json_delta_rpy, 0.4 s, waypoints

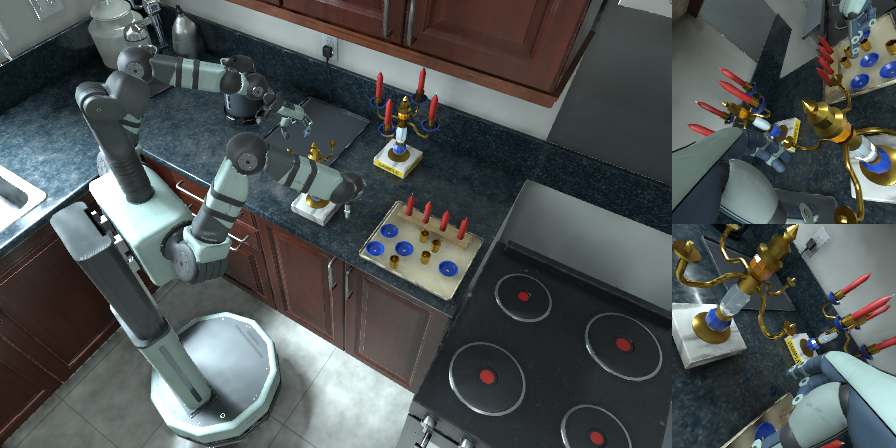R 515 -265 198, 0 0 -100, 81 58 0, 61, tips 13 -11 103, 13 88 104, 5 37 62, -9 34 55. L 535 2 271, 1 0 -100, -86 51 -1, 45, tips 13 -11 104, 20 -68 105, 5 -68 105, -8 -34 56. Base. Camera -92 -903 1212, 40 47 -78, 75 -66 -1

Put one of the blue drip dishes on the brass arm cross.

{"right": {"position": {"x": 8.1, "y": -30.2, "z": -54.4}, "rotation": {"roll": -0.3, "pitch": -0.1, "yaw": -25.7}, "thumb": {"thumb_x": 0.1, "thumb_y": 0.4, "thumb_z": -0.6}, "index": {"index_x": 0.0, "index_y": 0.1, "index_z": 0.0}, "middle": {"middle_x": 0.0, "middle_y": 0.0, "middle_z": 0.1}, "ring": {"ring_x": 0.0, "ring_y": 0.0, "ring_z": 0.1}}, "left": {"position": {"x": -0.9, "y": 2.5, "z": -4.5}, "rotation": {"roll": 0.1, "pitch": 0.1, "yaw": -0.2}, "grip": 0.56, "thumb": {"thumb_x": 0.1, "thumb_y": 0.2, "thumb_z": 0.0}, "index": {"index_x": 0.0, "index_y": -0.2, "index_z": 0.0}, "middle": {"middle_x": 0.0, "middle_y": -0.1, "middle_z": 0.0}, "ring": {"ring_x": 0.0, "ring_y": 0.0, "ring_z": 0.1}}, "base": {"forward": -0.1, "left": 0.0, "turn_left": 0.0}}
